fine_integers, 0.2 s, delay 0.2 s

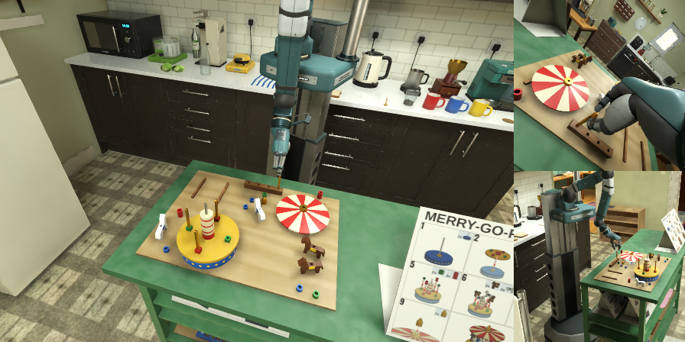R 374 175 1012, 5 8 -100, 92 38 7, 9, tips 15 30 125, 15 64 125, 7 44 74. Base. Camera 1016 508 1543, -67 -44 -60, -58 81 5
37410,17512,101247,-17368,-26094,-1416,864,1521,2994,12453,1542,6358,12531,659,4357,7392,0,0,0

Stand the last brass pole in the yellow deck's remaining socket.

37394,17722,98538,-17355,-26087,-1401,867,1491,2966,12451,1483,6392,12585,654,4359,7345,-1,0,0
